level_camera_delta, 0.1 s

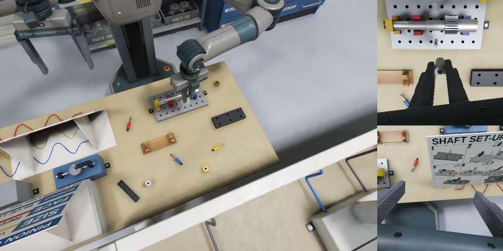R -347 590 431, 4 97 -24, -98 0 -18, 128. L 39 789 444, 0 100 -1, 86 0 51, 19. Camera 942, 5 93 38, 100 -6 0

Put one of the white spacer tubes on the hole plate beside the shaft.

R500500500500500500500 L482501522501532501481
